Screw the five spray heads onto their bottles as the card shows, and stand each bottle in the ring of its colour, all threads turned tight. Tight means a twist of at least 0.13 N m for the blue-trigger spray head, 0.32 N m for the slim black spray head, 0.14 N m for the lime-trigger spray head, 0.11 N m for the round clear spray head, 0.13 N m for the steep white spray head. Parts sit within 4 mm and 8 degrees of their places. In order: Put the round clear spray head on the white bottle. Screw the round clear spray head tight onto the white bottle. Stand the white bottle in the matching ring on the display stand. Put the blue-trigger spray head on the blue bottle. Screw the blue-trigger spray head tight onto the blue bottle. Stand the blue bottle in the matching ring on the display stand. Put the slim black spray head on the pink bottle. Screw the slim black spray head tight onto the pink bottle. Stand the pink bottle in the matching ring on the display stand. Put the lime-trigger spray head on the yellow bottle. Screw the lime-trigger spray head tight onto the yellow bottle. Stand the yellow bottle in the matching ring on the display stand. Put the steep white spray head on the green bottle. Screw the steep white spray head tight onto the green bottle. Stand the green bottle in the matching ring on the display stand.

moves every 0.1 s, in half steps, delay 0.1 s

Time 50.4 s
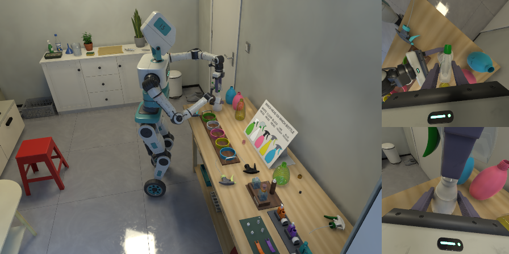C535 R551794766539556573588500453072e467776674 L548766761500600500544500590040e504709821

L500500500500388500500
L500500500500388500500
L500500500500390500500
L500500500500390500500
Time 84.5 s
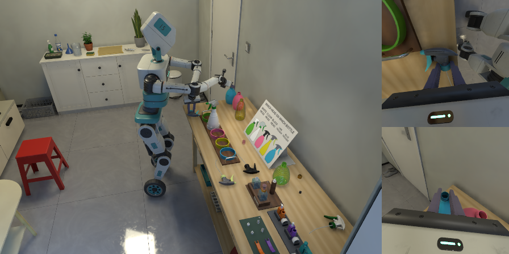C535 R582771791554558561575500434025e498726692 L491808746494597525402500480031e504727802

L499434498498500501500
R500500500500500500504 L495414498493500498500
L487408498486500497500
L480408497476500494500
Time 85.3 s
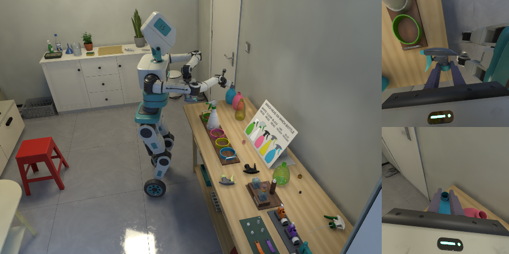C535 R582771791554558562575500434025e498726692 L486775745503600497402502481031e505712818

L499422504464504494500
L513422508464506494500
L526424512466506493500
L538428516466508493500
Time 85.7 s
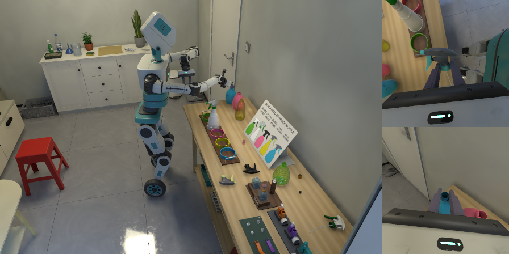C535 R582771791554558562575500434025e498726692 L487758746508595469401503483031e500709836

R500494500 L547428519464508494500e447516596
R498470501 L556428520463506492500
R492446496500498500500 L561428522463506492500
R463452479500488500500 L565432526463502492500
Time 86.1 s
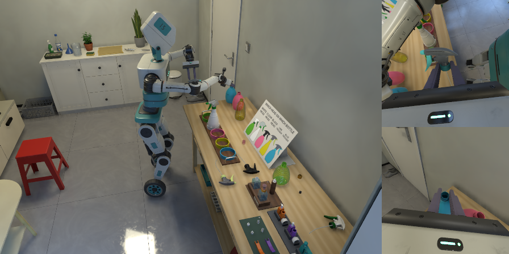C535 R582767792554557562575500434025e498724692 L497742751510583444401504488031e489712856

R433472461500480500500 L569432526465498491500
R415492448500478500500 L572436527465494491500
R410502439501482502500e481496394 L574438528466492493500
R415504429501496502500e473494395 L577444532466488493500
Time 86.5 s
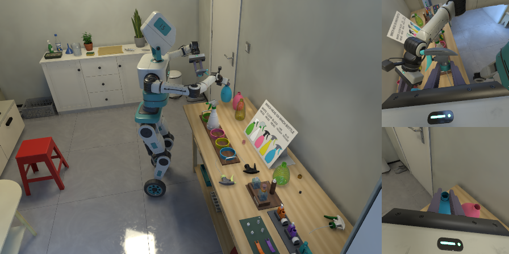C535 R568761782546557568583499444025e498721676 L513727757516564425401506484031e478718868

R426500418501512502500 L579448531466484493500
R436502417499522503500 L577452532468480494500
R449508423499526503500 L577454532468478494500
R470528451500518500500 L578454533468478494500
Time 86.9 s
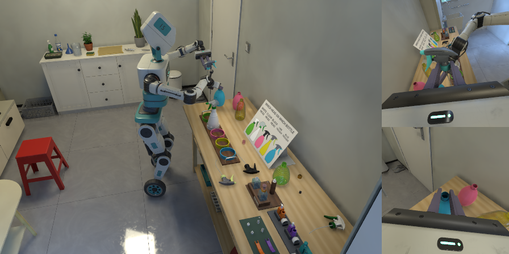C535 R552762765553557563577500436025e491721654 L530716764528543414404505471031e470722873

R489544483 L578456533471480496500
R499548498 L568462530473482495500e491510503
R500538500501500502535 L555470523477486496500e494506502
R498520501 L530482513487490498500
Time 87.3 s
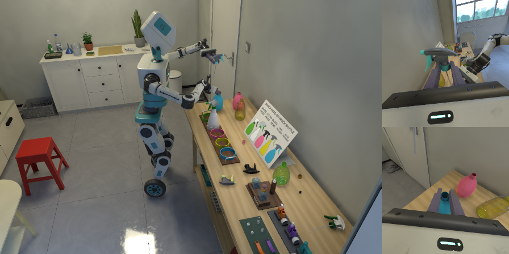C535 R550770761556557560573500432025e487727650 L545707771542522412410501457031e467725875

hold
L500500500
hold
hold
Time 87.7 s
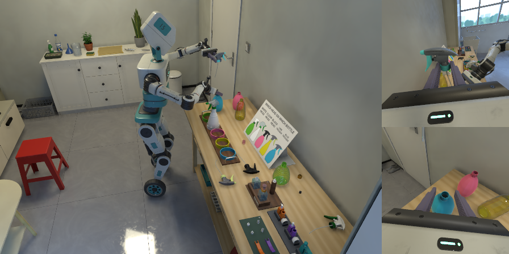C535 R550772761556557560573501432060e487729650 L548705772545519413411499454031e467726875

R497498497500500500540 L499504498
R479490478500500500540 L504522488
R464486460500500500540 L511542477
R463508458499500498522e470500458 L516560467
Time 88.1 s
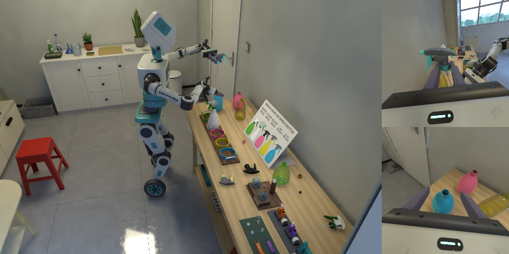C535 R547770758556557560573500432110e486729648 L549709770544519413411499455031e467726875

R472538470e475516473 L519570463
R491568493502500499500e483544493 L519574463
R509586512e495556517 L519570465
R518582521e504550528 L515556471
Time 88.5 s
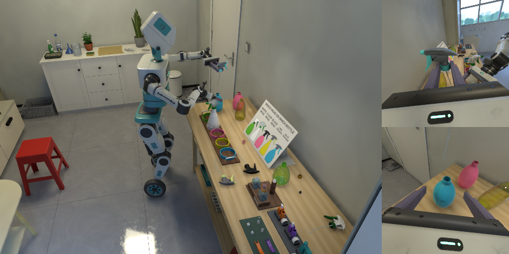C535 R543780753556557560573500432122e480733642 L552724762544519412411499455031e470732871

R522564526e507540531 L510540481
R525546527501500497500e510530535 L505520492
R525536529e513522536
R525530529500500500500e516516537
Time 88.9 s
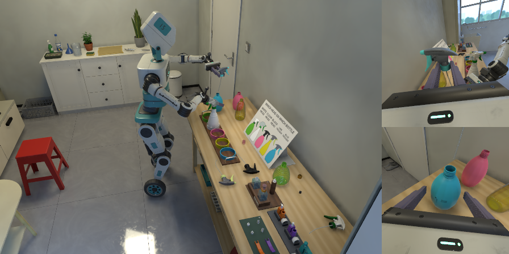C535 R548793759557556561573500432122e482742648 L555731759545519413411499455031e472736869

R524524525e514512533
R514514516e507508521
Re500506506
hold
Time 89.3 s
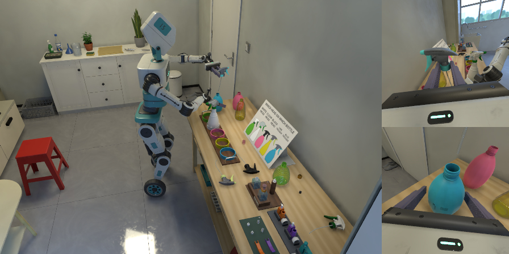C535 R552798764556556561573500432122e485745655 L555731759544519413411499455031e472736869

R499500498500500500495
hold
R500500500500500500495
R500500500500500500495
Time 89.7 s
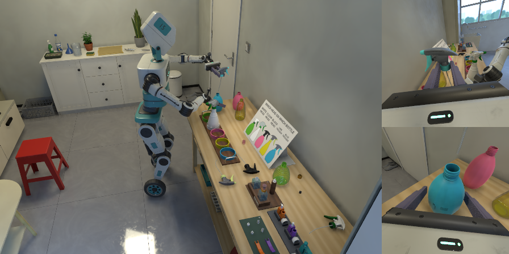C535 R552798764556556561573500432117e484745655 L555731759544519413411499455031e472736869

hold
R500500500500500500495
hold
R500500500500500500495
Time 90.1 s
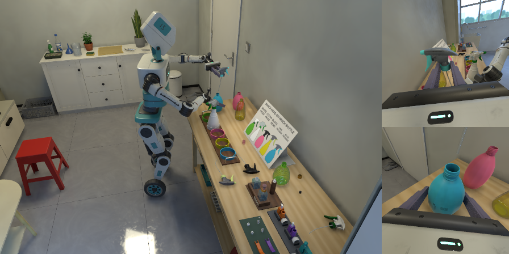C535 R552798764557556561573500432107e484745655 L555731759544519413411499455031e472736869

hold
R500500500500500500495
hold
R500500500500500500495
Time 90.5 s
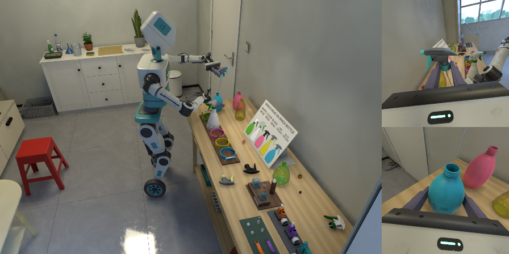C535 R552798764557556561573500432097e484745655 L555731759544519413411499455031e472736869

hold
R500500500500500500495
hold
R500500500500500500495
hold
R500500500500500500495
R500500500500500500504
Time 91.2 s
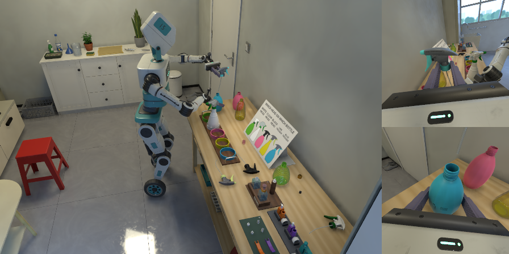C535 R552798764556556561573500432090e484745655 L554731759544519413411499455031e472736869

hold
R500500500500500500504
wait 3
R500500500500500500504
hold
hold
L497514499
L495528498502500499500
L495534498
